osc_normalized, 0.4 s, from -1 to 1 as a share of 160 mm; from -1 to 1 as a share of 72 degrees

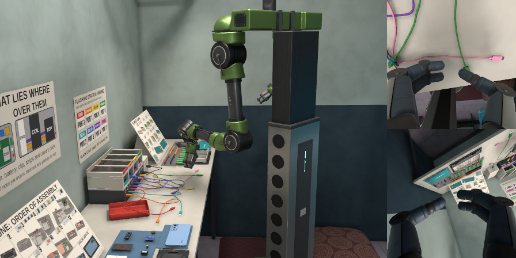R 420 -454 331, 57 46 -68, -40 88 26, 19, tips 0 -19 130, 12 17 131, -12 18 130. L 408 159 62, 5 6 -100, 37 -93 -4, 24, tips 0 21 130, 12 -20 131, -12 -20 130. Base. Camera -1059 1514 735, 71 -67 -23, -69 -72 -3

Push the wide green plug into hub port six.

[0.000, 0.000, 0.000, 0.000, 0.000, 0.000, 0.70, 0.000, 0.000, 0.000, 0.000, 0.000, 0.000, 0.000, 0.000, 0.000, -0.015, -0.195, -0.053, -0.159, 0.089, 0.262, 0.62, 0.000, 0.000, 0.000, 0.000, 0.000, 0.000, 0.000, 0.000, 0.000, 0.000, 0.000, 0.000]
